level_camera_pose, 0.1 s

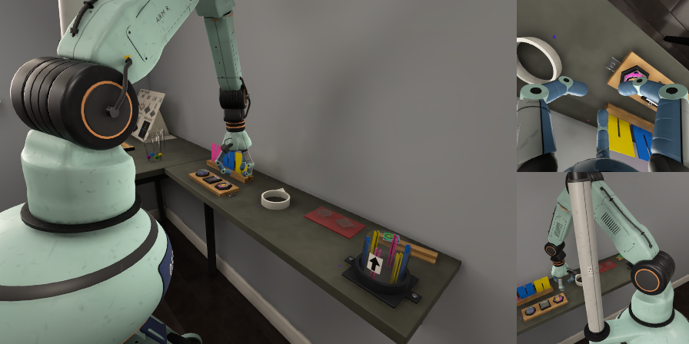R -62 335 840, 5 100 2, -67 2 74, 47, tips 0 -32 132, 28 16 133, -27 16 133. Base. Camera 410, 0 36 93, 100 -1 0
R485584460505600502433502574047t500500500i500500500m500500500 B500500500

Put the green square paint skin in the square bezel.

R496584449504600501428502569048
